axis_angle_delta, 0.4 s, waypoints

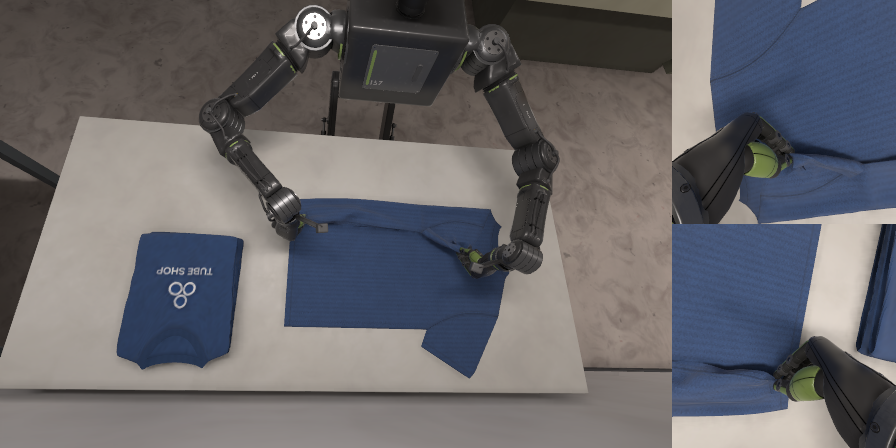R 431 -228 847, -59 30 -75, 67 -33 -66, 0, tips 15 38 126, 22 52 126, 4 53 127, -12 48 122, -28 49 110. L 509 258 857, -68 -21 -71, -68 -21 71, 0, tips 14 -42 124, 22 -51 126, 5 -52 126, -12 -47 122, -27 -49 109. Base. Camera 730 -206 1740, -31 9 -95, -3 99 10

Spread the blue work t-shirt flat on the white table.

right position: 0.8 -0.1 -0.7; rotation: 0.31 0.82 -0.47 2.0; thumb: 0.4 3.7 -1.8; index: -0.3 -1.9 -0.9; middle: 0.1 -1.2 -0.6; ring: 0.0 0.0 0.0; little: 0.0 0.0 0.0
left position: 1.3 0.0 -1.5; rotation: -0.22 0.95 0.23 3.8; gripper: 0.0; thumb: 0.5 -3.1 -1.6; index: -0.3 1.9 -0.9; middle: 0.0 1.0 -0.5; ring: 0.0 0.0 0.0; little: 0.0 0.0 0.0
base: 0.0 0.0 0.0
